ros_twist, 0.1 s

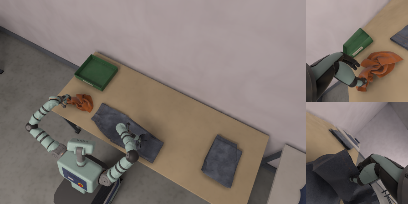R 502 -284 976, 0 -36 -93, -1 -93 36, 2, tips 13 26 105, 18 41 105, 2 41 107. L 509 446 1001, 0 0 -100, -99 -17 0, 36, tips 13 -15 105, 17 -64 105, 3 -64 105. Base. Camera 99 -596 2741, 39 20 -90, 47 -88 2

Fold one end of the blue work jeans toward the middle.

right_twist: {linear: {x: 0.006, y: 0.044, z: -0.056}, angular: {x: -0.34, y: -0.01, z: -0.01}}
right_gripper: {position: 0.000}
right_thumb: {thumb_x: 0.000, thumb_y: 0.000, thumb_z: 0.000}
right_index: {index_x: 0.000, index_y: 0.000, index_z: 0.000}
right_middle: {middle_x: 0.000, middle_y: 0.000, middle_z: 0.000}
left_twist: {linear: {x: 0.001, y: 0.003, z: -0.002}, angular: {x: 0.00, y: 0.00, z: 0.00}}
left_gripper: {position: 0.036}
left_thumb: {thumb_x: 0.000, thumb_y: 0.000, thumb_z: 0.000}
left_index: {index_x: 0.000, index_y: 0.000, index_z: 0.000}
left_middle: {middle_x: 0.000, middle_y: 0.000, middle_z: 0.000}
cmd_vel: {linear: {x: 0.000, y: 0.000}, angular: {z: 0.00}}
